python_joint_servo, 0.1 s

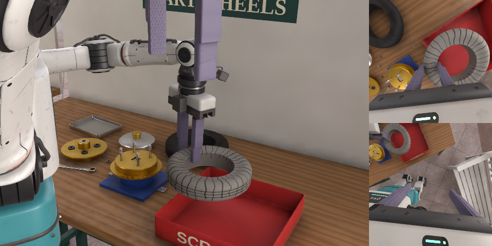R joints -2 138 47 93 148 -115 40, 280 -277 491, 0 0 -100, 0 -100 0, 128. L joints 86 23 -78 87 86 -101 73, 490 94 138, -2 2 -100, 17 -99 -2, 43. Torso joints 361. Base. Camera 53 -747 620, 41 82 -39, 90 -44 1
right.servo_j([-0.029, 2.411, 0.821, 1.621, 2.585, -2.015, 0.697])
right.gripper.move(0.128)
left.servo_j([1.497, 0.402, -1.368, 1.521, 1.498, -1.766, 1.276])
left.gripper.move(0.043)
torso.move(0.361)
base.move(0.000, 0.000, 0.000)

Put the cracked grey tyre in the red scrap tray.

right.servo_j([-0.027, 2.409, 0.821, 1.625, 2.587, -2.014, 0.699])
left.servo_j([1.482, 0.264, -1.380, 1.344, 1.449, -1.710, 1.159])
left.gripper.move(0.033)
torso.move(0.362)
